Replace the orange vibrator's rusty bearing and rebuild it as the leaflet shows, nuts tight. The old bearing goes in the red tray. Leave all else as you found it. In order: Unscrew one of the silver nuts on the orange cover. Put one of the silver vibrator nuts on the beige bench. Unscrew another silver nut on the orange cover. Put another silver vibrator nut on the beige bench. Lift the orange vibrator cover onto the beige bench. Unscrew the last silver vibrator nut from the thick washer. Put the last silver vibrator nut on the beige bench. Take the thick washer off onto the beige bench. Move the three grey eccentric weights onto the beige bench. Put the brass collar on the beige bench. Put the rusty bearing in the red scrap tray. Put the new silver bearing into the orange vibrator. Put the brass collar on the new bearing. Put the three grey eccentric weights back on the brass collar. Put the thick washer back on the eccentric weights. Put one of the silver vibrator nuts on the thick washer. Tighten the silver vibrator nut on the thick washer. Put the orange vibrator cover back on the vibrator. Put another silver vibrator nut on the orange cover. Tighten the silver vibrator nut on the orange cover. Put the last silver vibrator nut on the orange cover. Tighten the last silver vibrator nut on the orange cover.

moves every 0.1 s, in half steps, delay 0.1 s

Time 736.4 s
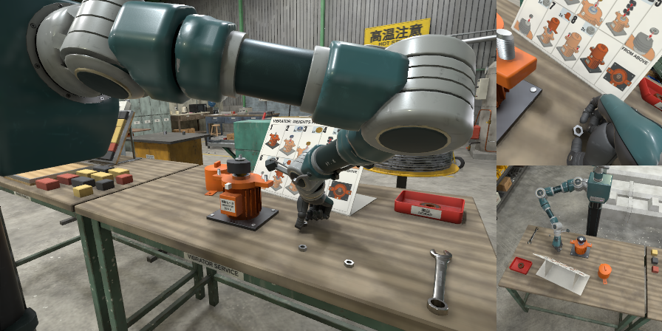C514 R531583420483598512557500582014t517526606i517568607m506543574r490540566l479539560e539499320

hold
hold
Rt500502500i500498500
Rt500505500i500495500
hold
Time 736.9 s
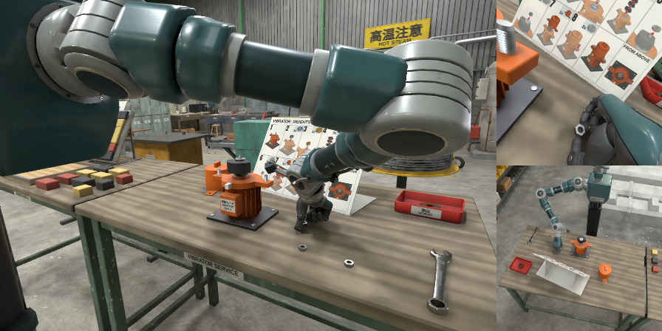C514 R530584421483598512557500582014t517526606i517567607m506543574r490540566l479539560e539500321

Rt501503500i501495500
Ri501495500
Rt500501500i500495500
Rt500499500i499500500
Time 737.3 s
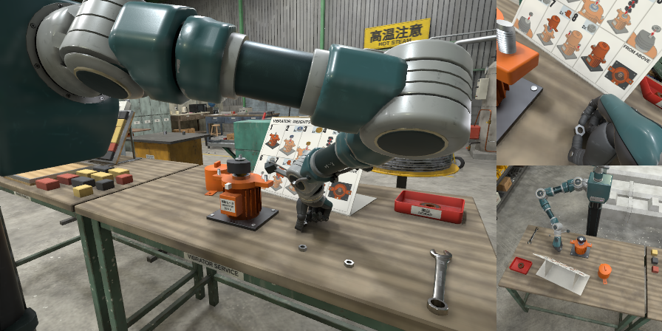C514 R530584421483598512557500582006t518531606i518561608m506543574r490540566l479539560e539500321

Rt500501499i500499499m500500499r500500499l500500499
Rt501503498i501497498m500500497r500500497l500500497
Rl501500497
R499498498t500504499i501495499m500500497r500500497
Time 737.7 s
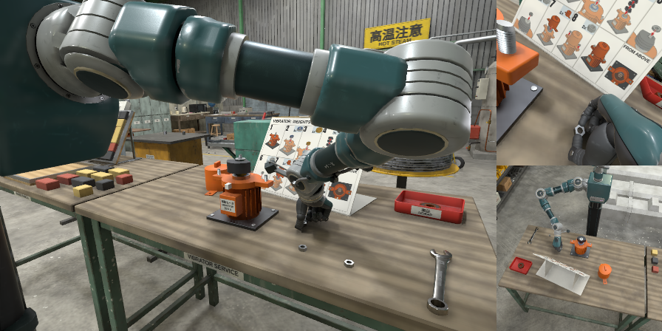C514 R530584421483598512557500582005t518532606i518560607m506543572r490540564l479539558e539500321

R497492500i501495498m500500497r500500497l501501497
R497486500m500500497r500500497
R497478500t500504498m500500497r500500497l500500498
R497472500m500500497r500500497l500500498
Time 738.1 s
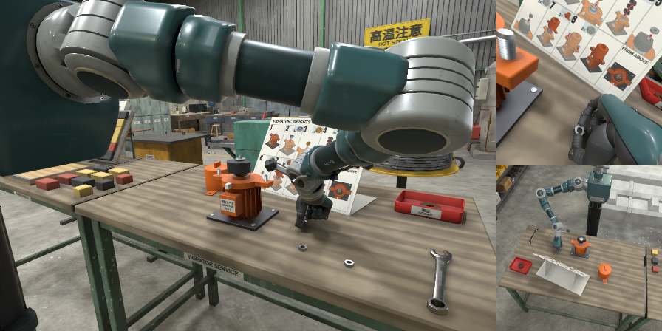C514 R530582420483598512557500582004t518532606i519560608m506543568r490540561l479540555e539499320

R497474500
R497482500i501494497m500500497r500501498l500501498
R499490498
hold
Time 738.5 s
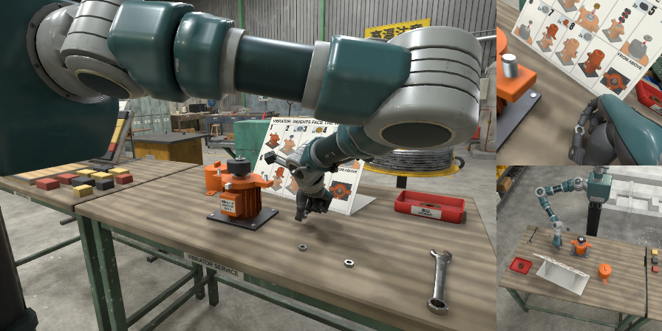C514 R530578420483598512557500582004t518532606i519560608m507543565r491540558l479540552e539497319

Ri500494497m500501499r499501499l500501499
hold
R496496501
R496488501m500501499r500501499
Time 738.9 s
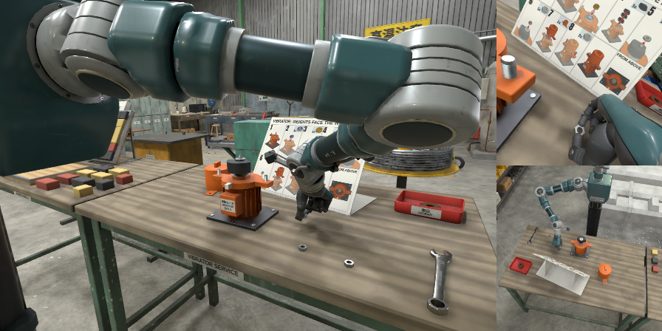C514 R531577420483598512557500582005t518532606i518560608m506544563r490541557l478542551e539497319

R496474501
R494452500
R488430502
R480412507
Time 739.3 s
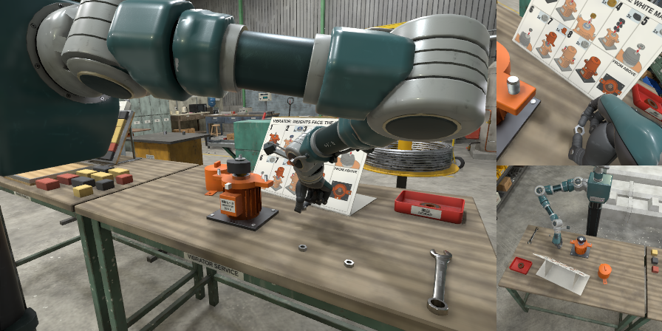C514 R530570421483598512557500582005t518532606i518560608m506545563r490542556l478542551e539495318

R471404512500498500500
R460406518
R448414522500498500500
R435426528500496500500e508486538
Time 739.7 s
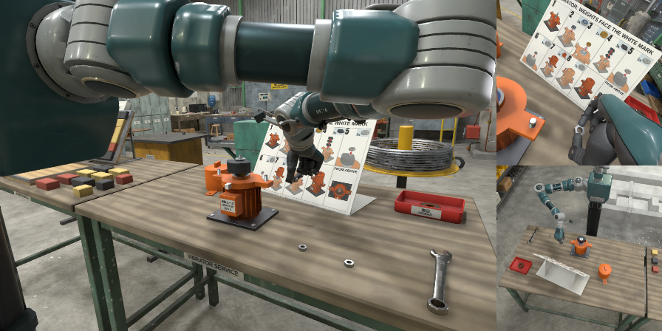C514 R524551424483598512557499582005t518532606i518560608m506545563r490542556l478542551e540491317

R426434530e508486553
R417442535
R411450538498498501500
R410460539498496501500
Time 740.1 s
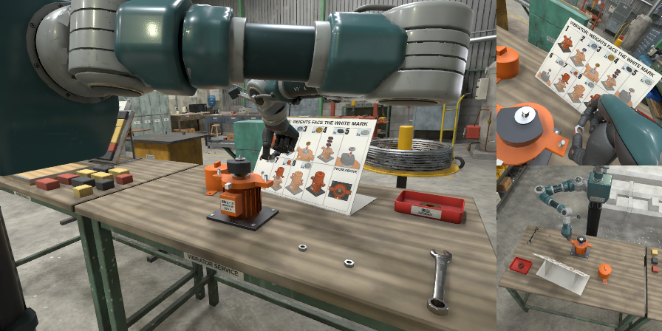C514 R508537431483598512555499583005t518532606i518560608m506545563r490542556l478542551e542488328

R413468539
R426484533
R444500523
R468514511
